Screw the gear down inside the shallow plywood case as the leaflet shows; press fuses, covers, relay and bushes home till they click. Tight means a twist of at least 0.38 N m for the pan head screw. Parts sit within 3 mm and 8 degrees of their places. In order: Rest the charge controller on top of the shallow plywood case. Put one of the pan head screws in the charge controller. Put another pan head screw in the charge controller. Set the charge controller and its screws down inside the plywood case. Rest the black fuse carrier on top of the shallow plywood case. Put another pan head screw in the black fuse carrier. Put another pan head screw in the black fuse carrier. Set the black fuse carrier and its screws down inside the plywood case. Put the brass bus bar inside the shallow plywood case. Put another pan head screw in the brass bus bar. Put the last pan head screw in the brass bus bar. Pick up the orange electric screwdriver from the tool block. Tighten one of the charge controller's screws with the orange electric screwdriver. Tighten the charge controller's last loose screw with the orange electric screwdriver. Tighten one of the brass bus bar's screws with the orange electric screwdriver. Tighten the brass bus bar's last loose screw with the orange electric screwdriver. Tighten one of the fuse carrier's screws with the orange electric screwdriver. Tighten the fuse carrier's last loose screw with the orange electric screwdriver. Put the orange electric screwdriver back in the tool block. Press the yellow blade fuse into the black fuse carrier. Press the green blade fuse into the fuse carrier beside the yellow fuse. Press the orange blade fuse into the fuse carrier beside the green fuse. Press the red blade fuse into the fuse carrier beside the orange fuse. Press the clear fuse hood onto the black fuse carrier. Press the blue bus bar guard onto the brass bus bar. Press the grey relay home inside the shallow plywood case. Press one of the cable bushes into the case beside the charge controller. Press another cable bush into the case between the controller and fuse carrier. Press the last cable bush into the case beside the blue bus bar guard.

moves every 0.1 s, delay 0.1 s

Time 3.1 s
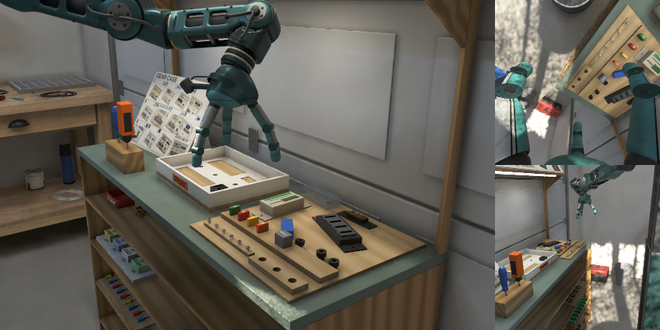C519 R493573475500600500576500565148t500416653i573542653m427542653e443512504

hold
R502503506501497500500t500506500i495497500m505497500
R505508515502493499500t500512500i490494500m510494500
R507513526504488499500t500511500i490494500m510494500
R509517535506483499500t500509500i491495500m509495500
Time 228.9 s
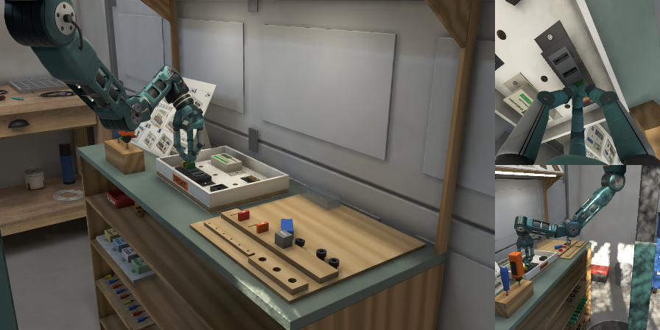C519 R456620611500600500411500546000t500492653i507504653m493504653e420573557

R500507500m507496497
R500508499
R500511499
R500513499
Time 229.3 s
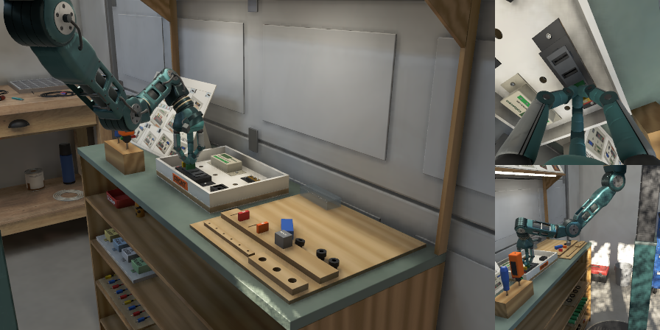C519 R456621611501600501411500546000t500493653i507504653m493504653e420573557

R500514499
Rm506497497
Rt500505497
Ri495497497
R500512499
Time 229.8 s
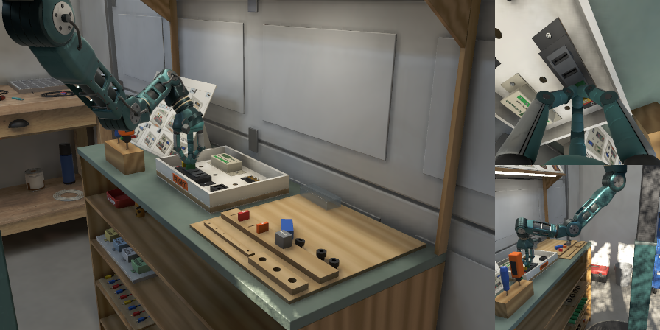C519 R456622611501600501411500546000t500493653i507504652m494504652e420573558

R500507499i495497498m505497498
R500500499t500504498
R502493495t500500499i499499499m501500499
R506487488t500493499i506503499m494504499
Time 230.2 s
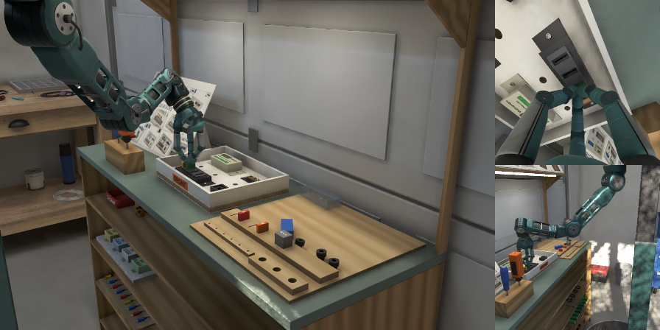C519 R456621611500600500411500546000t500492653i507504653m493504653e420573557

R513487474t500488500i510506500m489506500
R519493462t500489500
R523498454
R525500451500499500500t500498500
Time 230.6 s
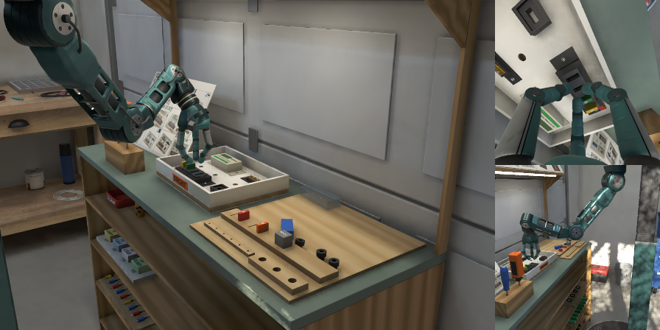C519 R464617596500600500411500546022t500480652i516509653m483510653e422580547

R525501450
R525501450t500501500m501500499
R525501450499500500500
R525501450
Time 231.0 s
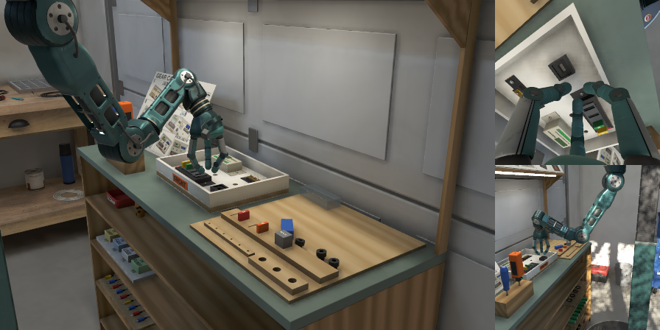C519 R475617574500600500411500546022t500480652i517510653m483510652e425588533

R525502451
R525502450
R525502450500499500500
R525503450
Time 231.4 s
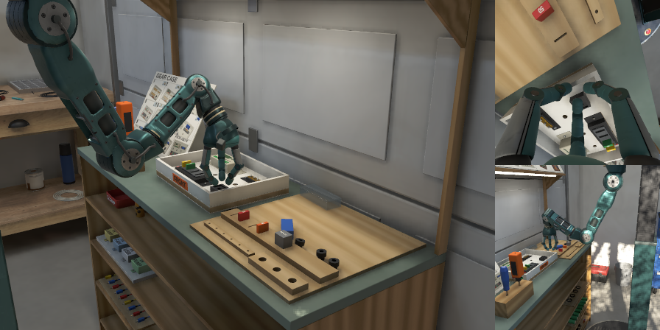C519 R486618553500600500411499545022t500481652i517510653m483510652e426591522

R525503451
R525503451499500499500
R525504450
R524504451
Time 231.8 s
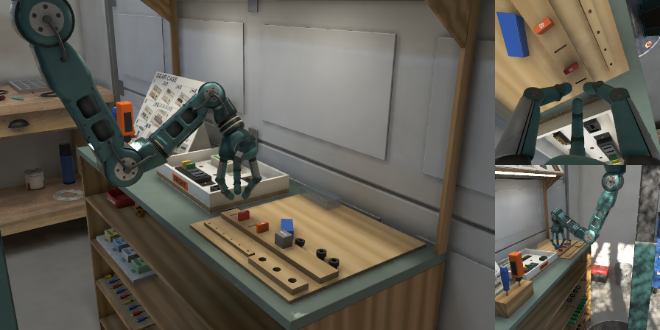C519 R496619531500600500410500545022t500481652i517510653m483510652e429593513

R523504455
R520504461
R515505470499499500500
R510506479
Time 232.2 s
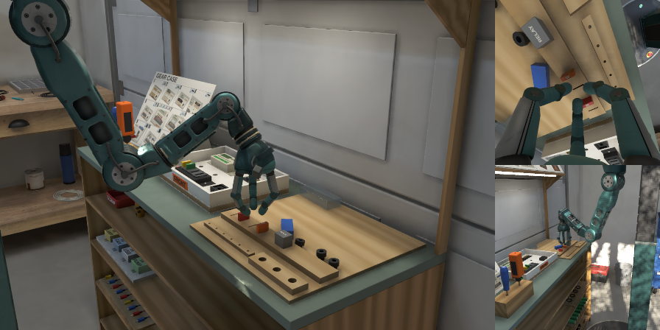C519 R505621514500600500410500544022t500481652i517510653m483510652e432592507

R505504489
R501501497500500499500
hold
hold
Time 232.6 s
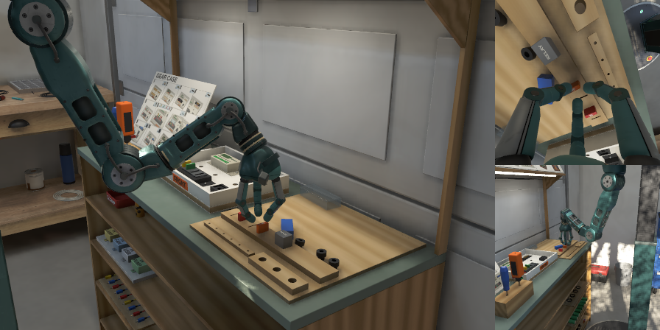C519 R506622511500600500410500544022t500481652i517510653m483510652e432592506

R500508501
R501515501t500503500i496498499m501499500
R500516500t500505500i495497499m503498500
R500512500t500505500
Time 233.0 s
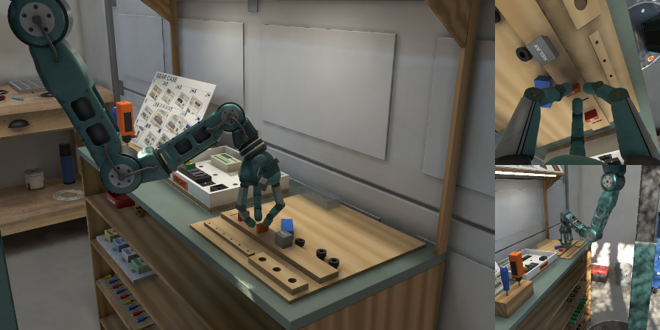C519 R506627511500600500410500544018t500483652i514508652m484509652e430593506

Rt500505500i496498500m504498500
R500502500t500505500i496498500m504498500
Rt500505500i496498500m504498500
Rt500499500i496498500m499500500
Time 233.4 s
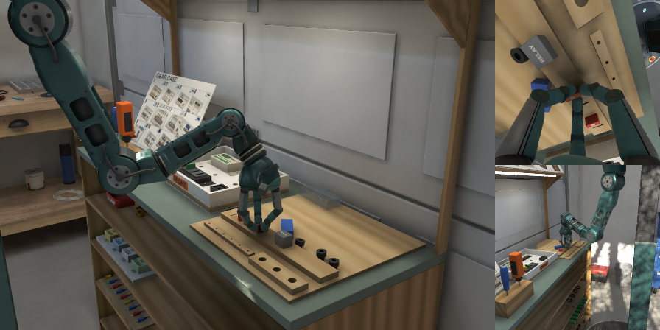C519 R506629511500600500410500544009t500488653i511506653m487507653e430593506

Rt500505497i495497497m506497497
Rt500513493i485492490m516491490
Rt500520488i479488483m525486483
Rt500521487i478487483m525485481
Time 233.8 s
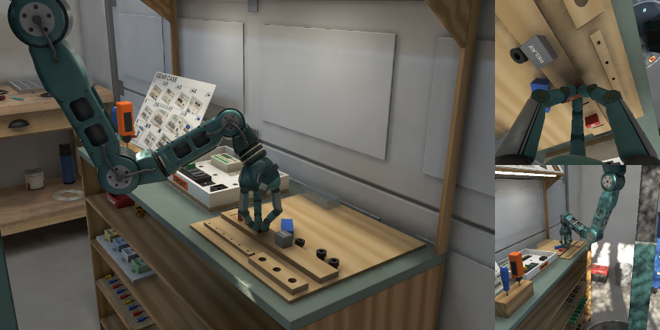C519 R506629511500600500410500544004t500490652i507504651m489506652e430593506

R500499500t500520488
R500493500i480488485
R499486502m524485482
R495482509m524485482
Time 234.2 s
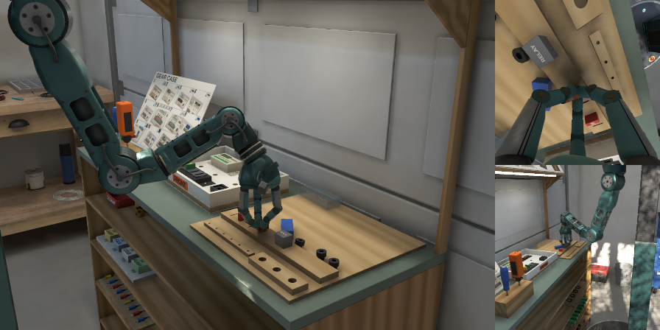C519 R506626512500600500410500544003t500490651i507504650m489506651e431593506

R491481518
R485483530500501500500
R480486539
R477488544501500500500i480489486m524484482
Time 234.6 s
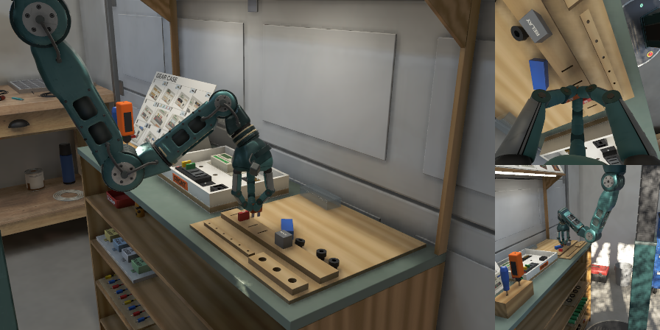C519 R500619523501600500410501545003t500490651i507504650m489506651e430593511

R476490545501500500500m524484482
R476491545m524484482
R476493545501500500500m524484482
R476494546m524484482
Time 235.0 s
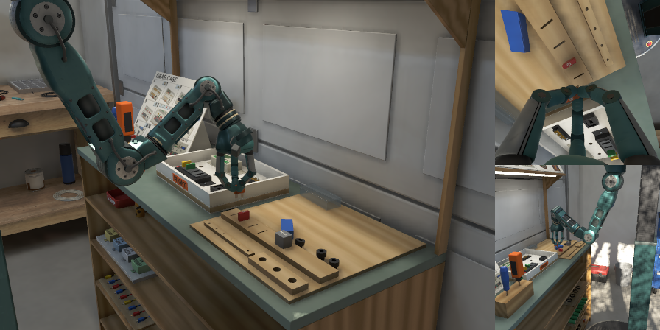C519 R490615543502600501411501545003t500490651i507504650m489506651e427592518

R476494546500501500500t499520488m524484481
R476495546500501500500t499520488i481489486m524484481
R475496546501500500500t499520488m524484481
R475497546501500500500t499520488m524483481
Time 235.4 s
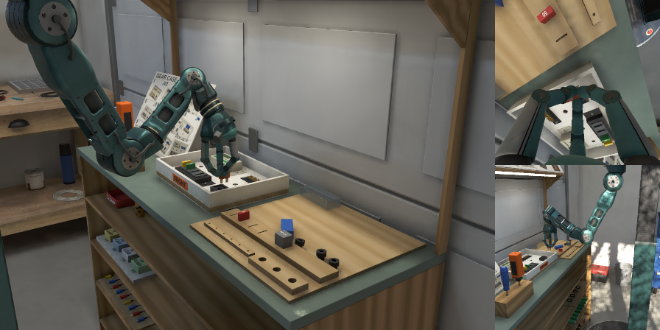C519 R479612563503600501411502545003t500490651i507504650m489506651e425590528

R476498546t499520488m524483481
R476499546501500500500t499520488m524483481
R476500546501500499500t499520488m524483481
R476502545t499520488m524483481
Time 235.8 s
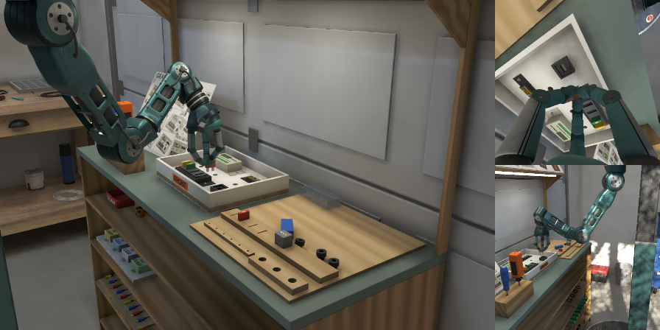C519 R468612583504600501411503546003t500490651i507504650m489506651e423585539

R477505544t499520488m524483481
R479508540501500500500t499520488m524483481
R482510533t499520488m524482481
R488513522t499520488m524482481
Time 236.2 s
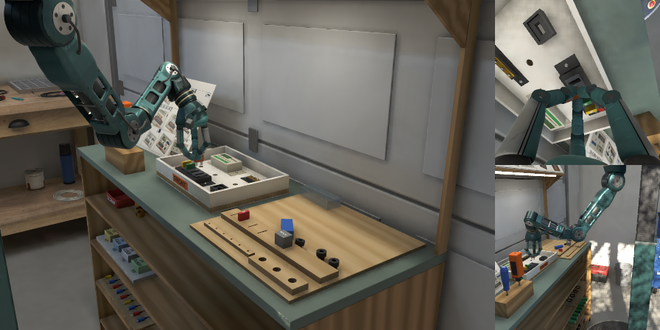C519 R459615600504600501411503546003t500490651i507504650m489506651e419580549

R493514513501501500500t499520488i481490487m524482481
R498508505t499520488m523482481
R500502501501500500500t499520488m523482481
Rt499520488m524482481
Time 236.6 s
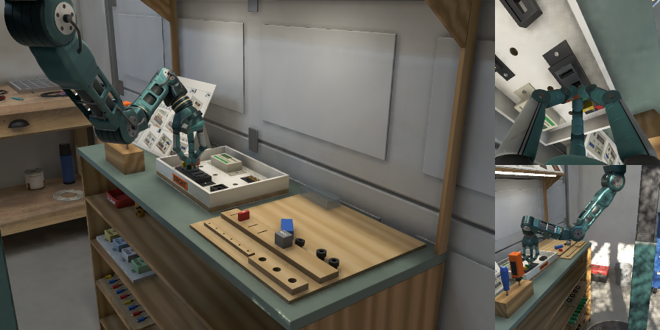C519 R458619604504600502411503546003t500490651i507504650m489506651e419579551

Rt499520488m524482481
R500501500t499520488m524482481
R499505499501499500500t499520487i482490487m524482480
R499509499501498499500t499520487m524481480
R500510499t499520487m524481480
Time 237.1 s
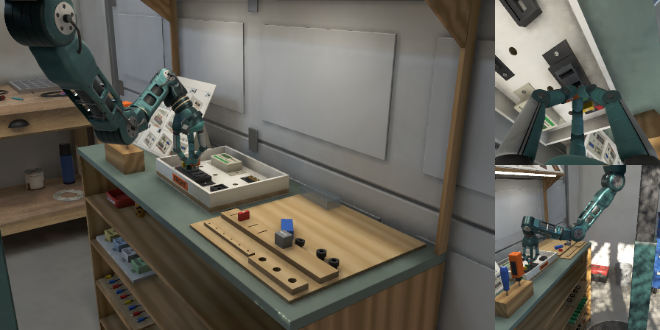C519 R457621604505600503411503545003t500490651i507504650m489506651e418580549

R500509499t499520488m524481480
R500505500t499520488i482490488m524481480
Rt499520488i482490488m524481480
Rt499520488i482490488m524481480
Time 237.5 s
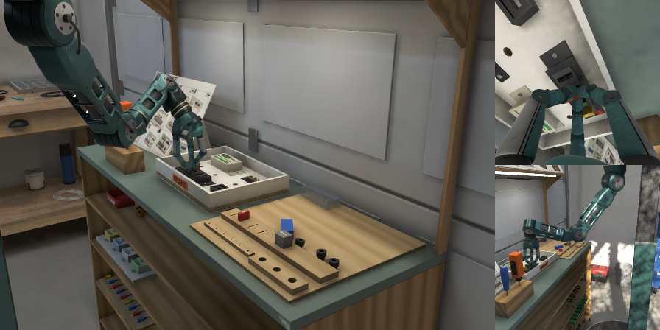C519 R457623603505600504411503545003t500490651i507504650m489506651e418581549

Rt499520488i482490488m524481480
R500502500t499520488i482491488m524481480
R500504500t499520488m524481480
R500507500t499520488m524481480
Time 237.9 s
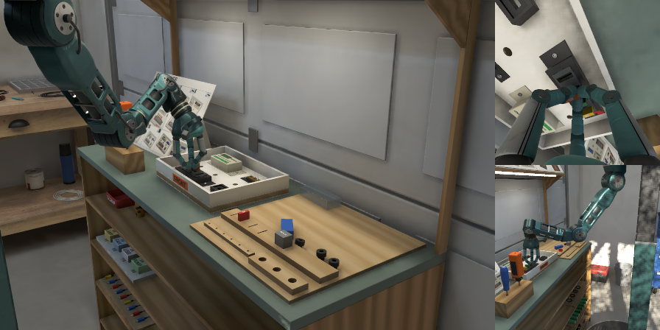C519 R457623603505600504411503545003t500490651i507504650m489506651e418581548

R500509500t499520488i483491488m523481480
R500510500t498520488m523481481
R500511501t498520488i483491489m523481481
R501513501t498520488i483491489m523481481
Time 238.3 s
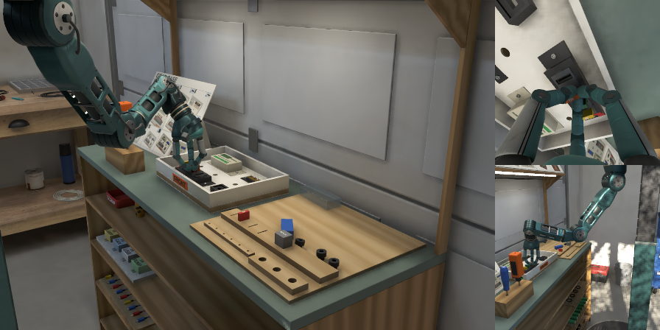C519 R457625603506600504411503545003t500490651i507504650m489506651e417581548

Rt498520488i483491489m523481481
Rt500519488i478487483m524486483
hold
hold
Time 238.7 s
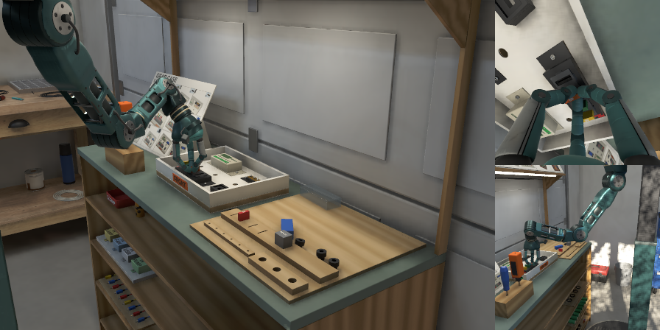C519 R457625603506600505411503545003t500490651i507504650m490506651e417581548

R500505501
R500501500t500515492i483490488m518489488
R501500500t500505498i494497497m507496497
Rt500499500i501500500m500500499
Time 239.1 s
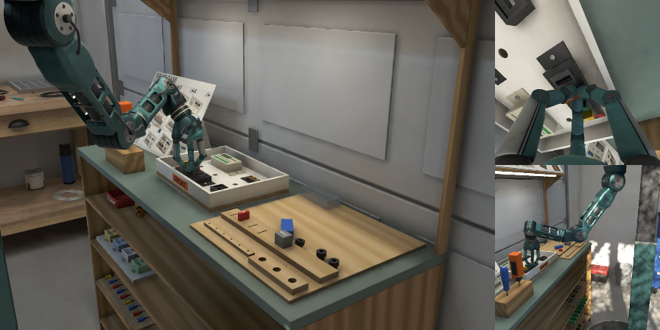C519 R457625603505600504411503545004t500490652i507504651m489506651e417582548

Rt500499500i501501500m499500500
Rt500499499i501501499m499501499
Rt500498499i502501499m498501499
R500501501t500497500i502501500m497501500
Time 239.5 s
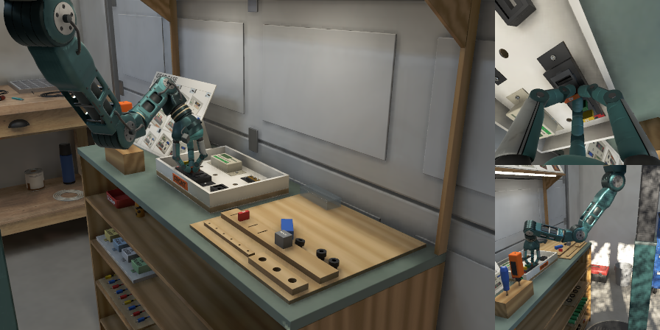C519 R457625603505600504411503545008t500487651i509505650m488507651e418581548

Rt500497500i502501500
R500499500t500497500i503502500m495503501
R500490500t500497500i505503501m493504502
R502481497t500497501i505503502m492505503
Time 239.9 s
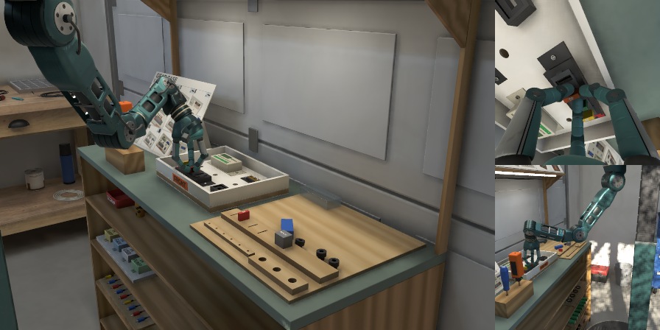C519 R457624603505600504411503545016t500483651i512507650m485509651e418581548

R510481482m496502502
R518488464499500501500i502501501m501499500
R523494453t500499500i502501500
R525496450499499501500i501501500
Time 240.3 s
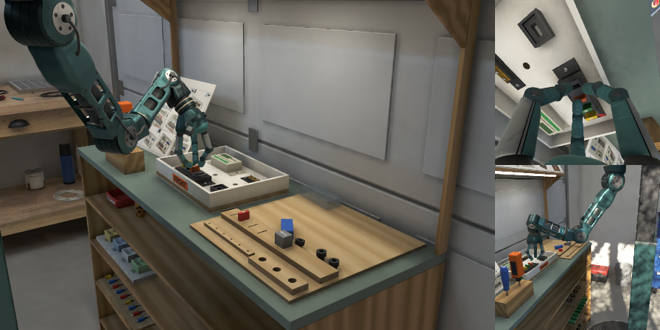C519 R464618590504600503411503545022t500481652i516509652m482510652e420585541

R525497450499499501500m501499500
R525498451499500501500
R525499451
R525500450499500501500
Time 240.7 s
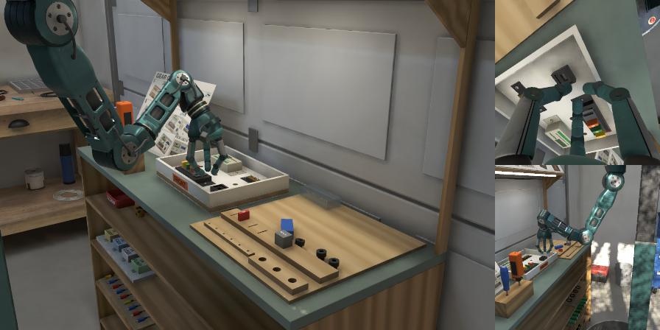C519 R475617569503600503410501544022t500481652i516509652m483510652e423590528

R525501450498500501500
R525502450
R525503451499500501500
R524504452499500501500
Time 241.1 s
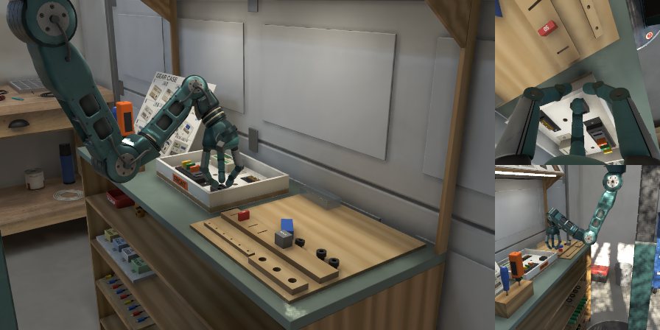C519 R486617547501600501410500544022t500481652i516509652m483510652e425593518

R523506455
R520508461499500500500
R514510472
R509511482
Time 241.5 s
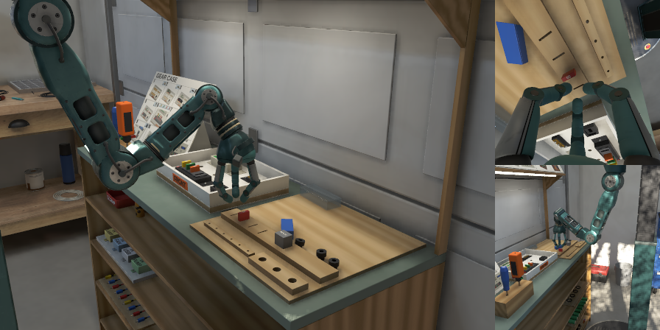C519 R494621530500600501410499544022t500481652i516509652m483510652e426594512

R504507492
R501502498
R500500500
hold
R500502500
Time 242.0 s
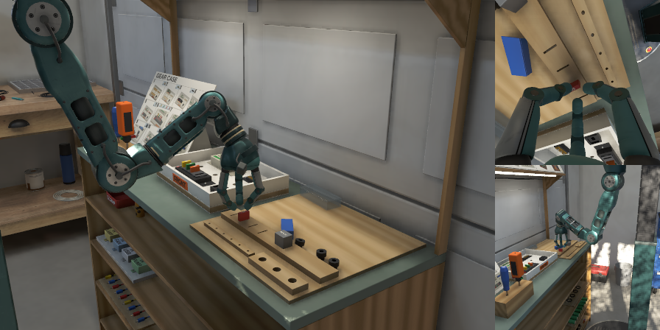C519 R495622528500600500410500544022t500481652i516509652m483510652e426594511

R500508500
R500514500499500500500t500502500i499499500m502499500
R500515500t500504500i497498500m504498500
R500512500t500504500
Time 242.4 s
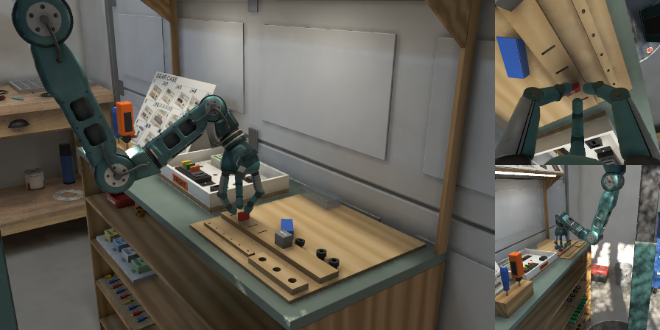C519 R495627528500600499410500544020t500482652i516509652m484509652e424595510

R500506500t500504500i496498500m504498500
Rt500504500i496498500m504498500
Rt500504500i496498500m504498500
Rt500502500i496498500m502499500
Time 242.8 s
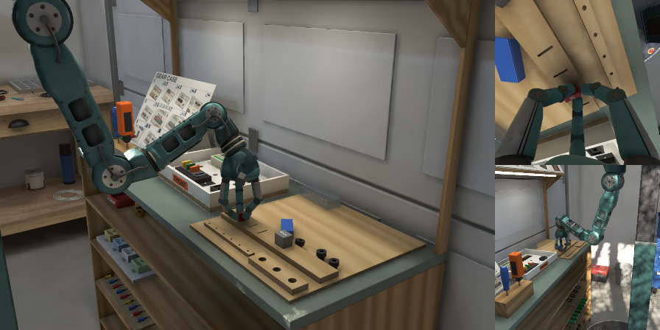C519 R495629528500600499410501544011t500487652i512507652m488507653e423595510

Rt500499500i496498500m500500499
Rt500505498i495497498m506496497
Rt500513493i486492491m517490490
Rt500521489i479488484m525485483
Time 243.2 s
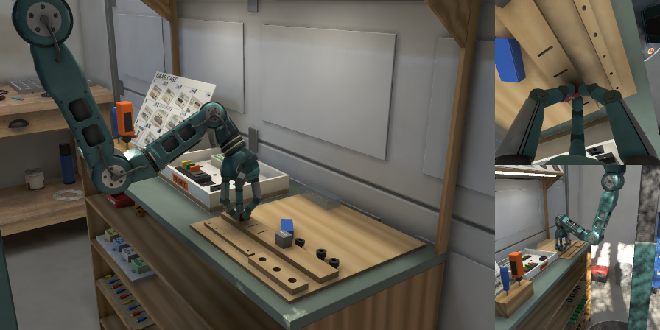C519 R495629528500600499410501544007t500487652i509505652m489506652e423595510

R500499500t500521487i478487482m526485480
R500493500i479488484m525485481
R499485502m525485481
R496478509m525485481
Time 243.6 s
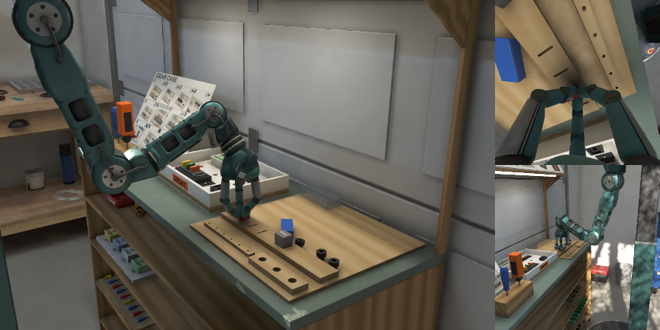C519 R495627528500600499410500544003t500489652i507504650m490506652e424594510

R492474518m525485481
R485476531500500500500
R479481542501501499500
R476487548i480488485m525484481
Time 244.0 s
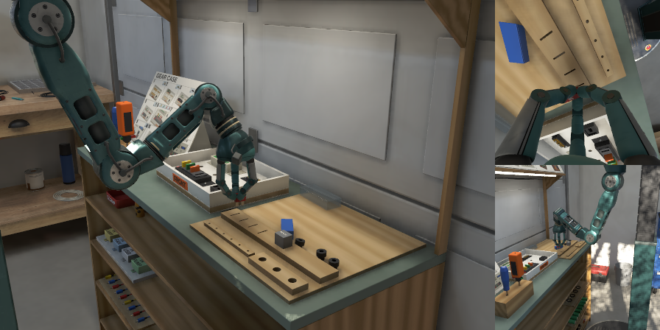C519 R490617538501600500410501544003t500489652i507504650m490506652e426593517

R476491550m525484481
R476495550501500500500m525484481
R476497550501501500500m525484481
R475499550m525484481
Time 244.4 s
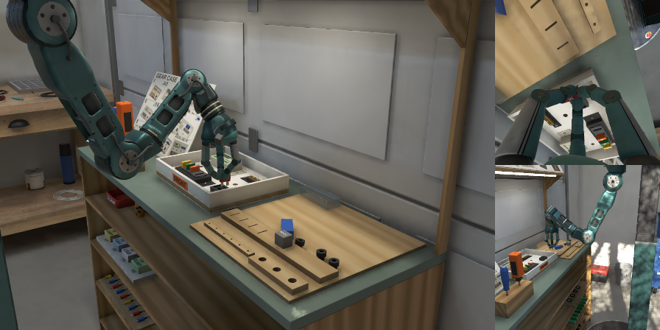C519 R480613560502600501411502545003t500489652i507504650m490506652e425590527

R475500550501500499500m524484481
R476502550501500499500i480488485m524483481
R476504549i481488485m524483481
R478506545501501500500m524483481
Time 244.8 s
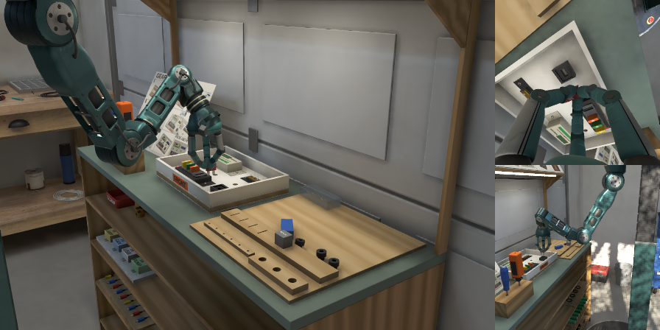C519 R469614581504600501411503545003t500489652i507504650m490506652e422586539

R481509539t499520488m524483481
R486511528t499520488m524483481
R491512517501500499500t499520488m524483481
R496507508t499520488m524483481
